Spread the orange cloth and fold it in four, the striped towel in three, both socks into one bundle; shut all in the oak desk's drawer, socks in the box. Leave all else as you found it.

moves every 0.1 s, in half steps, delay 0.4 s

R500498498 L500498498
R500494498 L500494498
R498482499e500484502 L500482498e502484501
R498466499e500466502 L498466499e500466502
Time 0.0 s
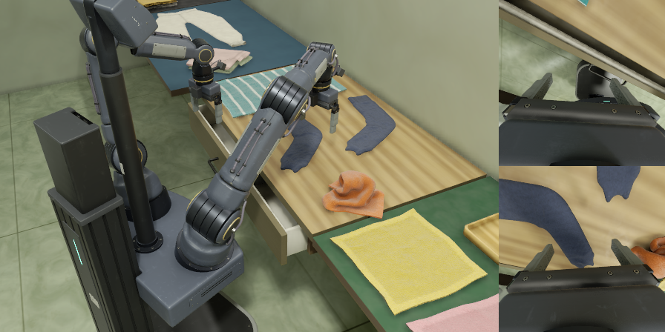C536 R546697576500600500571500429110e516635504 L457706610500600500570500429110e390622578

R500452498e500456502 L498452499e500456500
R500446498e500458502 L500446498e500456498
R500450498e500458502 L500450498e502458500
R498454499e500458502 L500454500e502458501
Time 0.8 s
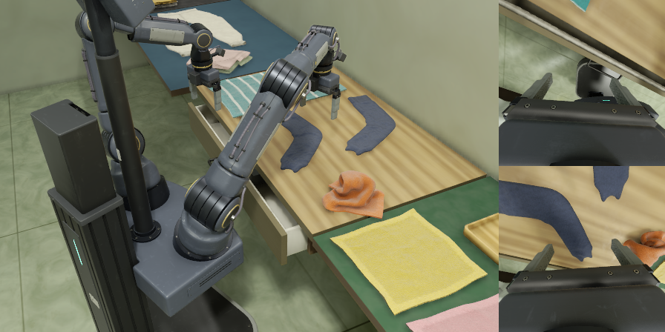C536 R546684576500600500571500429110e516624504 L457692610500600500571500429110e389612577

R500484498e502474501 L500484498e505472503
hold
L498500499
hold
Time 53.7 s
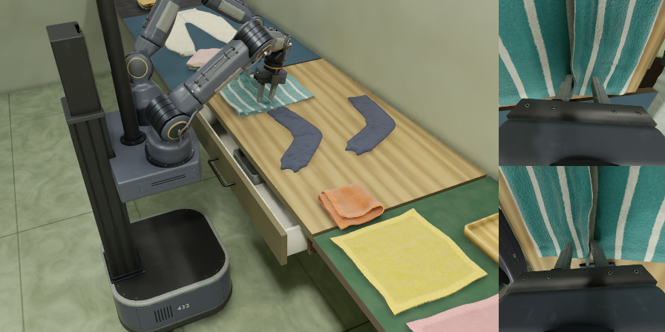C536 R506717653476597490589526538035e498631589 L485717703476597489411474462036e437615690

R504492501 L505490503
R514480505 L514480505
R523462509 L523462509
R532446513502500500505 L532448513502500500505
R545444516508500500500 L543444518501500498500
R558454519515502501500 L554456520503500495500
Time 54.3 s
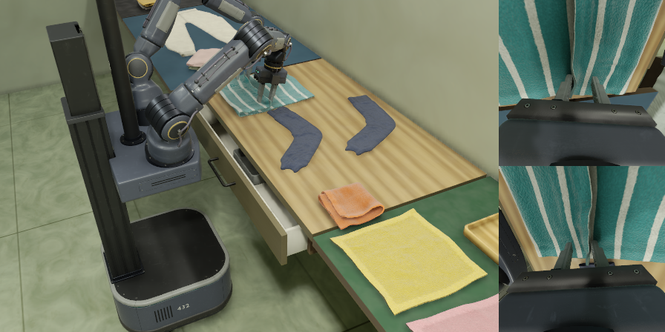C536 R507716653476597490589526538035e498631590 L485716704476597489411474462036e437615690

R578478525525502500500 L570480529504500491500
R591502530533502500500 L584502534505500488500
R602514531537504499500 L591516538505500486500
R606518530539506499500 L594520539507500486500
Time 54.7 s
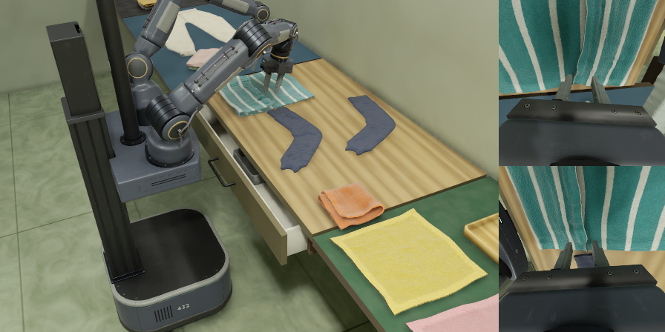C536 R514707656476597492589525539035e498631591 L492707707477597490411475462036e438616689

R600516530537504499500 L589520537507500486500
R591516528535504500500 L582518534505500486500
R569512523527502500500 L562512526504500489500
R546508514518502500500 L539508517504500493500
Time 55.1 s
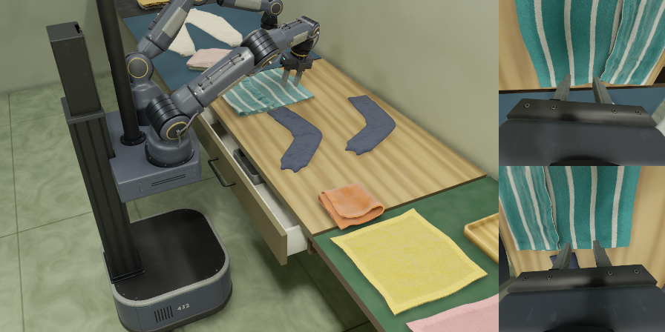C536 R533705663476596514589517541040e503640590 L510706714484599493409483461041e448625691

R518500508 L518502506503500495500
hold
hold
hold
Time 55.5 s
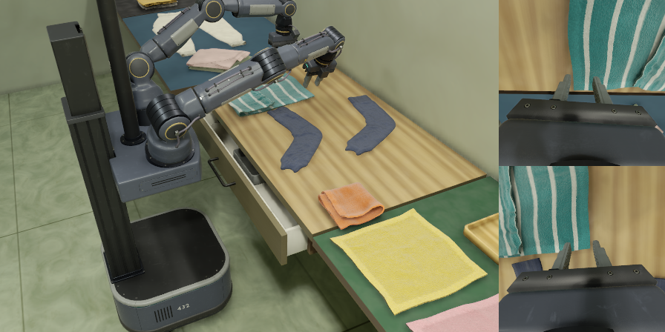C536 R552709668476590537590507542040e508655594 L527710721493600497408492461041e459641693

hold
hold
R495498497
hold
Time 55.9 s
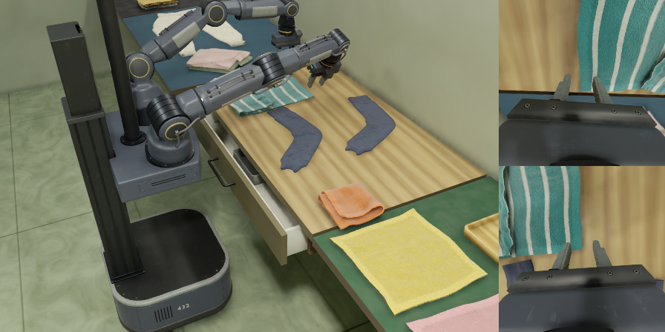C536 R555709670476588540591506542040e509658596 L529710722495600498408494461041e460644693

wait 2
R490508502 L496508499
R485520506 L493518497
R480532509 L493530497
R478536511 L493536497
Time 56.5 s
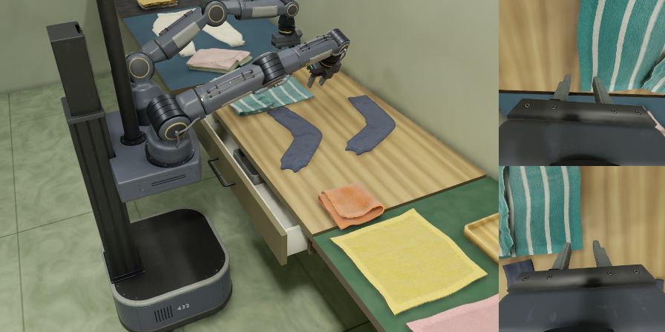C536 R555709670476588540591506542040e509658595 L529710722495600498408494461041e460644693

R480534511 L493536497
R486528510 L495530497
R491520506 L497520497
R495512505 L498510499
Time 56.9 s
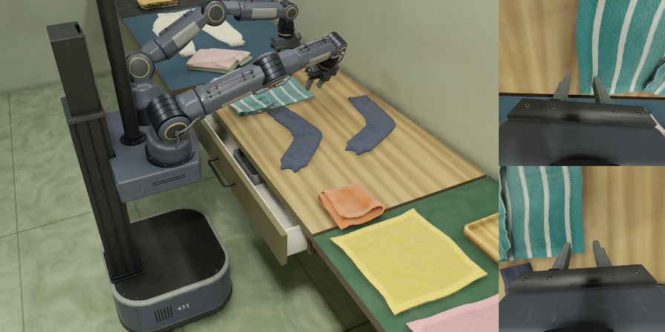C536 R553713671476588540591506542040e509657594 L529714722495600498408494461041e460643693

L498504499
R496504501
hold
hold
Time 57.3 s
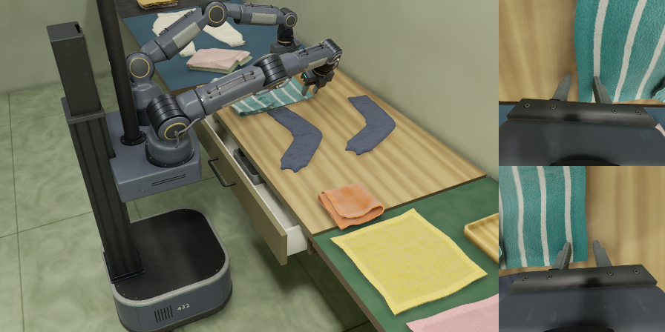C536 R550720673476588540591506542040e510658593 L528721722495600498408494461041e460644694

R496504501502500500460 L498504499500500500460
hold
hold
hold
hold
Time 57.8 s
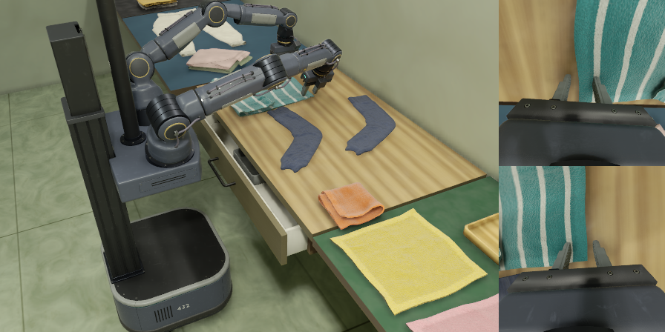C536 R550720674476588540591506542040e510659594 L528721722495600498408494461041e460645694

hold
hold
hold
hold
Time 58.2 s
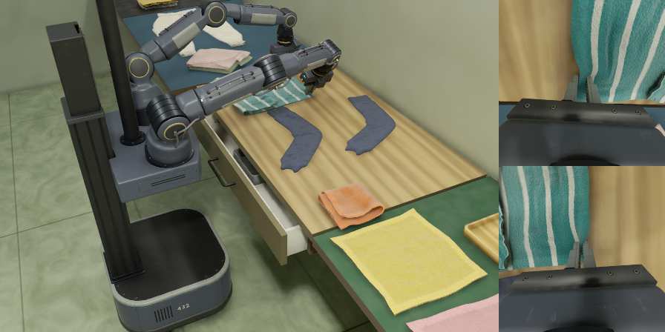C536 R549720674476588541591505542004e510659593 L528721722495600498408494460009e460645694

hold
R495494495497500497500 L493498496501502498500
R486478491494502493500 L484484492
R470452485493502489500e492440465 L470460487503500495500
R456430480493502487500 L457436482504500491500e451414483
R444422472492502483500 L445422476505500488500
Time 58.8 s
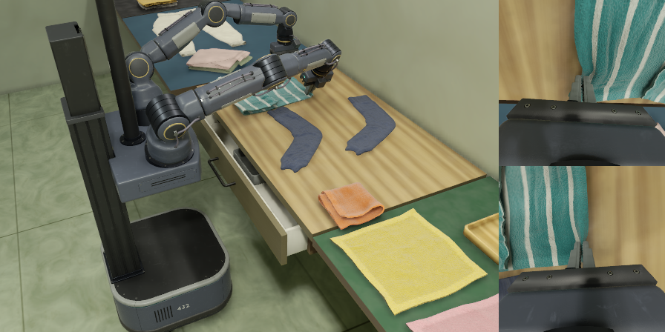C536 R549720674476588541591505542003e510659593 L528720722495600498408494460002e460645694

R435426468490502482500 L436426472505500488500
R428438466490502484500 L427438470504500489500
R421448463490504484500 L420448467504500489500
R413464461490504482500 L416462464506500490500
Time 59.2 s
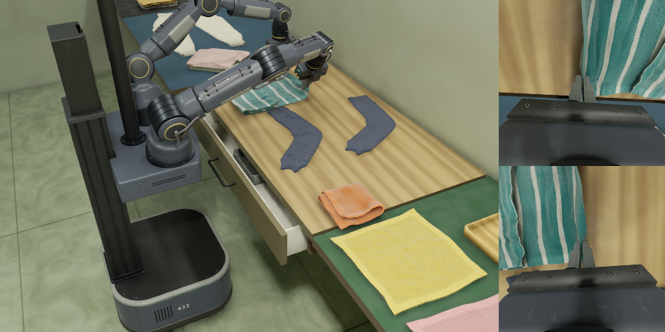C536 R544711671483591538592501540003e508646586 L523713720499600499408499461002e453631692

R410476458490502482500 L411476462506500490500
R410494458490502484500 L411494462505500488500
R410510458488502482500 L411508462505500488500
R414526459488504482500 L414524465504500489500
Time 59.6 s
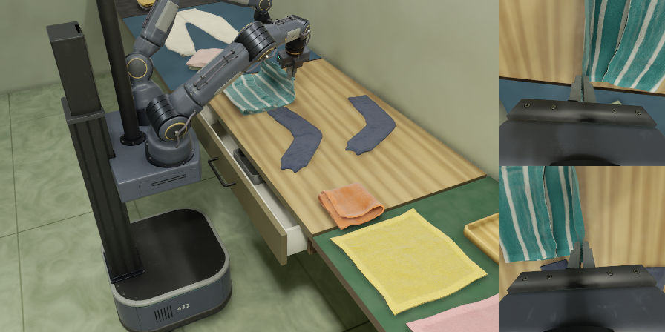C536 R529698665495595531592492538003e498626577 L508699713508600503408508461002e434612688

R421538463490504482500 L420536467504500491500
R431548467490502482500 L431546471506500490500
R442554471490502484500 L443550475506500490500
R456554478490502486500 L455552482504500491500
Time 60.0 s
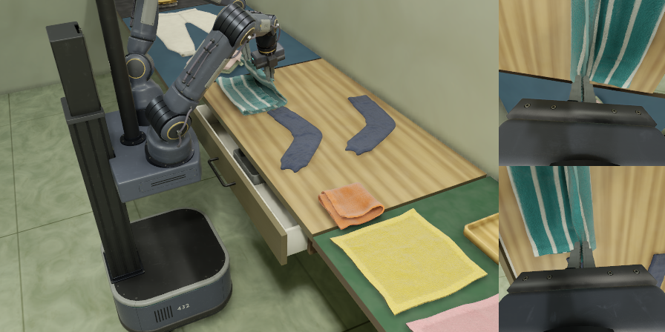C536 R510696656509597524591483538003e484612571 L489697705517598507410518461002e412602684

R467550483493502487500 L466548487503500493500
R478538487494502491500e497504531 L475538491503500495500
R488524491497502495533 L485522495503500497533
R494512493497502497500 L493512497
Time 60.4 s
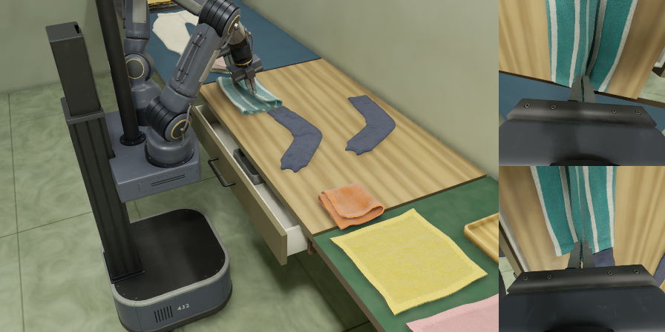C536 R495706649521596517589474537003e476607574 L475706699524596510411526462002e401599683

L498504500
L499500502
hold
hold
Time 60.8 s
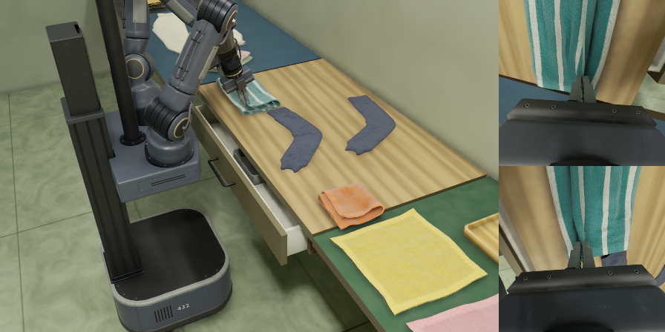C536 R490714647527595513588470538003e474607580 L469714696529595511412531463002e401599683

hold
hold
hold
hold
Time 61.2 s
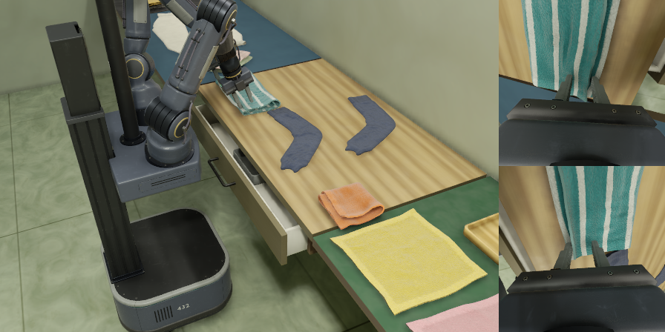C536 R489715646528595512588469537036e474607581 L469715697529595512412531463035e402599683

R500500500
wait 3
R493492496 L491492496
R484482493 L484482492
R474460488 L474460488
R470442485500504500509 L474442488500496498509
R476430485502514501500 L487432489495488495500
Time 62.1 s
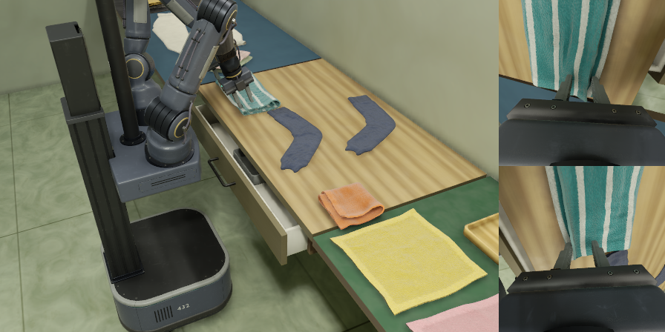C536 R490715646528595512588469537036e474607581 L469715697528595512412531463035e402599683

R487430489503526505500 L507432494490476492500
R498438490502540510500 L531442501485462489500
R504450491503552514500 L545454506482452486500
R508458490505560513500 L553462508479446482500
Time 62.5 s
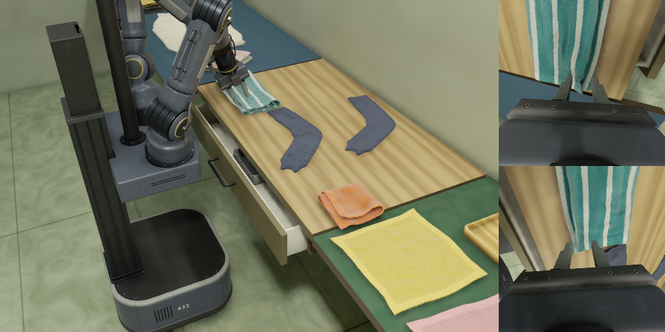C536 R485707644529595512588469536036e470604575 L465707695529595512413531462035e390599683

R508460490505562513500 L558462509479444482500
R508458490505562513500 L558462509479444482500
R510458489505562513500 L557462507479444480500
R508458490505562513500 L557462507479442480500
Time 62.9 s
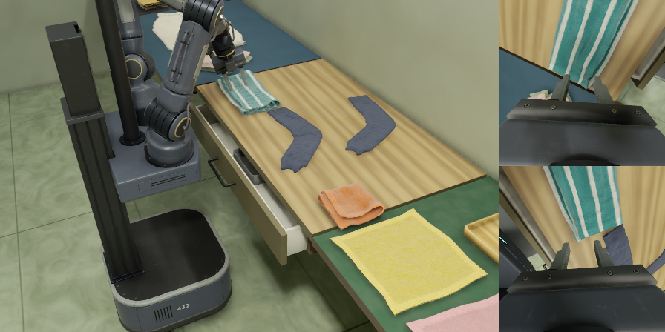C536 R484694642525597506596475510045e466601569 L470695695533594511429533438044e384599683

R510458489505562513500 L558462509477442481500
R510458489505562513500 L560462509477442481500
R510458489503562514500 L558462509479442480500
R506462490503556512500 L553464508481446482500e535496482
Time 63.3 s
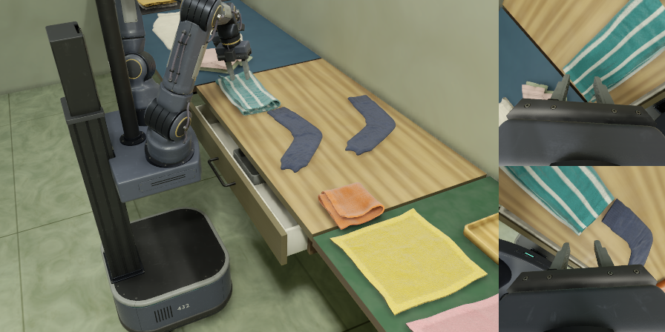C536 R486685641517599501592485464045e464600568 L482687697541590512465528410044e389599682

R506466490504548509500 L549466507482450484500
R503476493504534507500 L536474504485462487500
R501486496501520504500 L523484503489474490500
R500496498500508502500 L511492502
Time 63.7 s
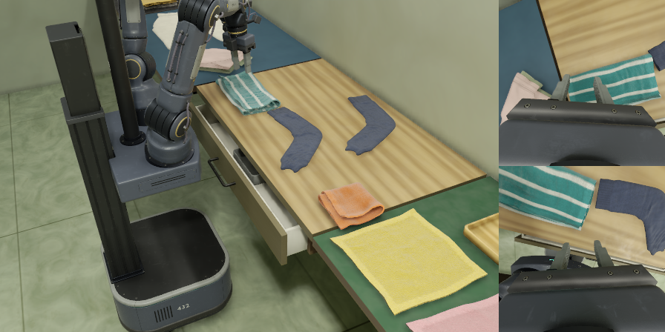C536 R488677639506600498567495426045e463600566 L495679699547587516509514401044e396598681

L502496500500496498500
L498498499
hold
B500499500
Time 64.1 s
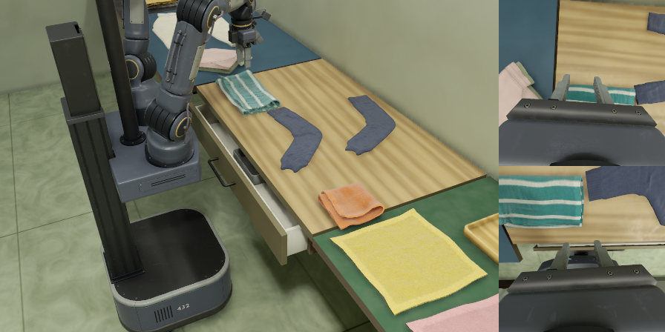C536 R489671637500600500545500411045e463600565 L504674701550584521538500408044e402598678

B500494500
B501483500
B501471499
B502459499
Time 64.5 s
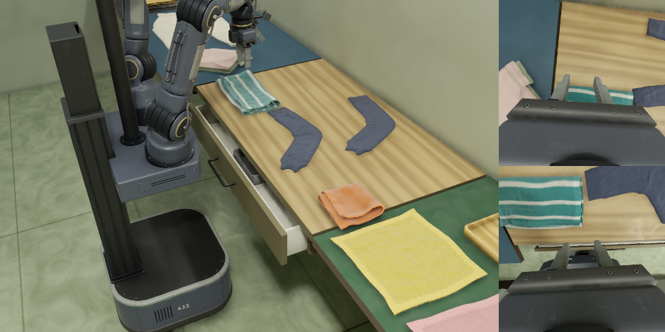C536 R489671637500600500544500410045e463600565 L504674701550584522540500408044e402598677

B502450499
R500498498 B502442499
B502439498
B503434498
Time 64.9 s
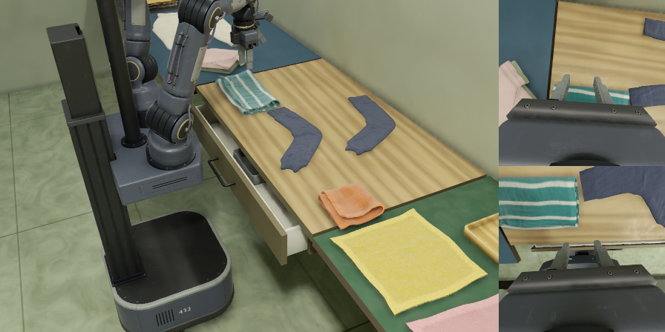C536 R492671632500600500544500410045e465600559 L507674696550584521540500408044e405598671

B503434498
B502436499
B502438499
B502446498
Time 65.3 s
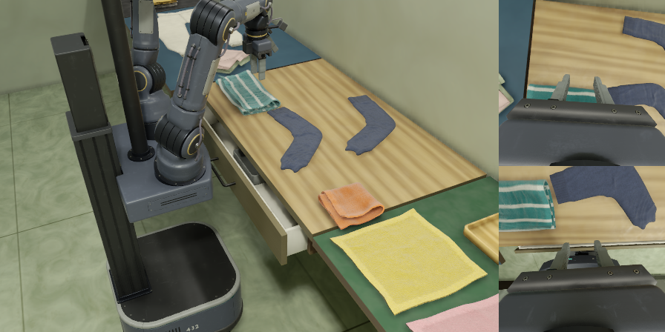C536 R503671610500600500544500410045e476600538 L517674674550584521539500408044e415598650

B502456498
B502465499
B501476500
B500488500
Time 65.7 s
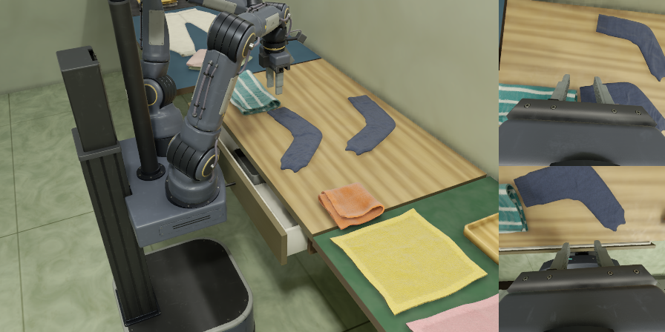C536 R515671584500600500544500410045e487600512 L530674648550584521539500408044e428598625

hold
hold
hold
hold
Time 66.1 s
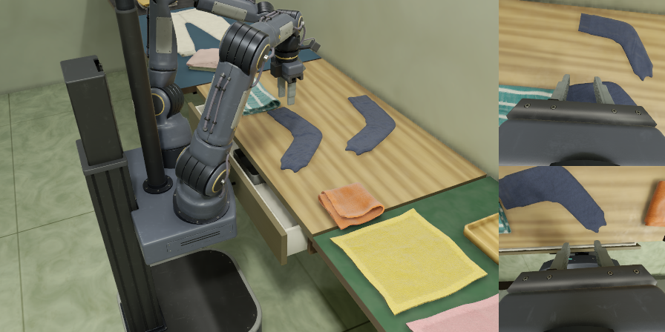C536 R522671570500600500543500410045e494600498 L537674633550584521539500408044e435598611

hold
hold
hold
R511506504500498500496 L509506504500496500500
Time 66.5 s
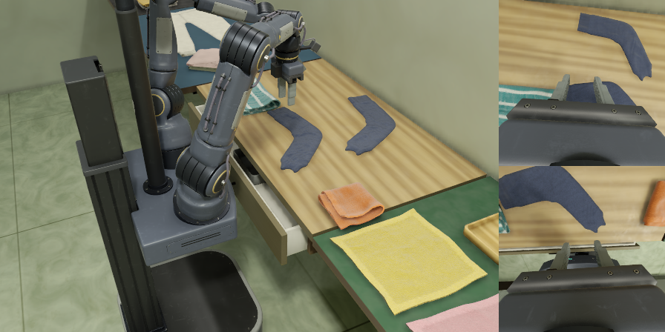C536 R522671570500600500543500410045e494600497 L537674633550584521539500408044e435598610

R525516509500494500500 L523514509500492500500
R549532515500490500500 L541528517498484500500
R565544522500486498500 L557538524498478500500
R578552527500484498500 L569546531498474500500
